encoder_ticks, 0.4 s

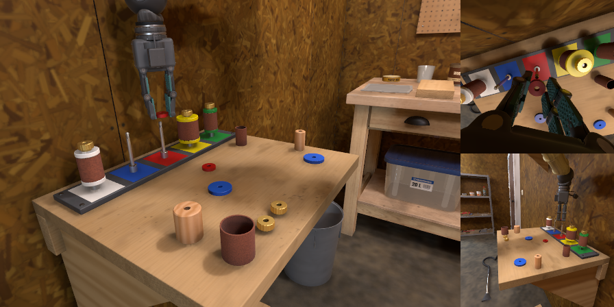R joints 127 28 22 68 -37 -67 65, 916 -413 1016, 0 0 -100, -84 -54 0, 30. Torso joints 603. Base. Camera 631 208 1165, 19 -91 -37, -98 -19 -4
3495,2365,2296,2816,1625,1281,2792,30,603,0,0,2048

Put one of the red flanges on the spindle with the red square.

3480,2366,2302,2791,1621,1277,2751,21,603,0,0,2048
